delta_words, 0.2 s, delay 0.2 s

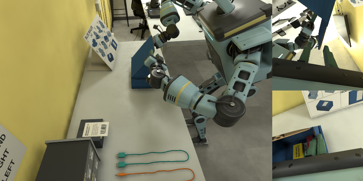R 48 572 984, -82 58 1, 5 5 100, 2. L 86 481 768, 1 -1 100, -79 -61 1, 33. Base. Camera 1527, -2 70 71, 100 3 0

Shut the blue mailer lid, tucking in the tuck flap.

R left 1 down 2 away 1 tipright 1 close 2 L left 1 tipaway 0 close 33 B500500500
